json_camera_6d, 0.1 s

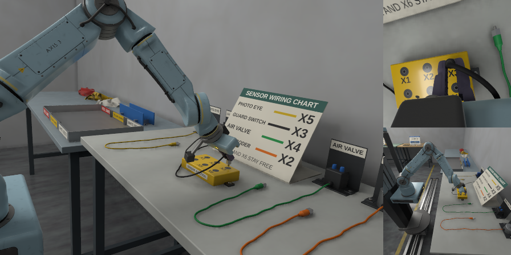R 105 83 886, 50 68 54, 57 22 -80, 12. Base. Camera 351, 7 -97 -23
{"arm": {"position": [0.105, 0.083, 0.886], "rotation": [0.657, -0.701, 0.277, 0.565, 0.216, -0.796], "gripper": 0.012}, "base": [0.000, 0.000, 0.000]}

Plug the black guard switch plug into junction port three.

{"arm": {"position": [0.104, 0.090, 0.888], "rotation": [0.657, -0.701, 0.277, 0.565, 0.215, -0.797], "gripper": 0.000}, "base": [0.000, 0.000, 0.000]}
